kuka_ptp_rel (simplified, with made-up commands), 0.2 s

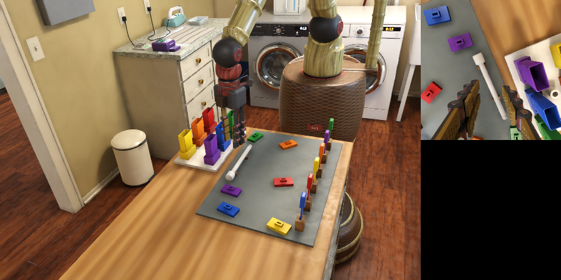R joints 20 23 26 83 -1 48 5, 618 -216 134, 0 -1 -100, -43 -90 1, 40. Torso joints 261. Base. Camera 1490 108 708, -77 -36 -53, -36 93 -10

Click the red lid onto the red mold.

PTP_REL {A1 -4.75, A2 0.46, A3 0.79, A4 0.34, A5 0.06, A6 -1.35, A7 19.08}
